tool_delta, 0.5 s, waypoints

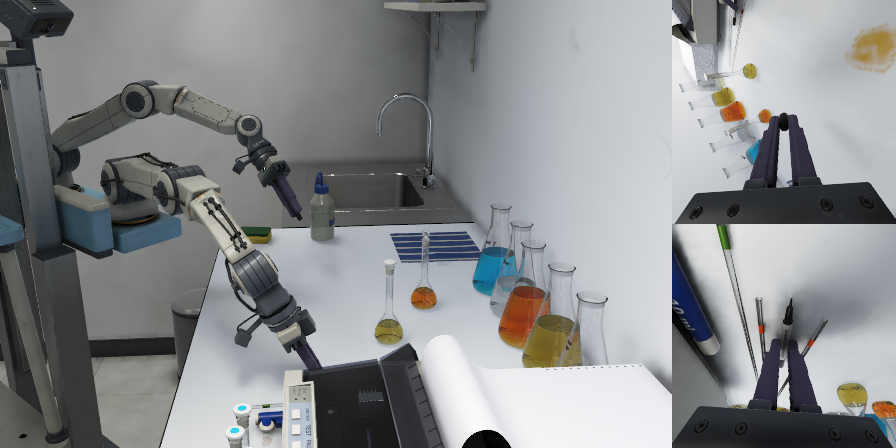R -32 664 1073, 46 89 5, -10 -1 99, 9. L -105 487 1550, 49 71 -52, -48 71 51, 11. Camera 684, 0 32 95, 100 1 0

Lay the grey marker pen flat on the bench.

R466609459502523530491 L501501526500500500489
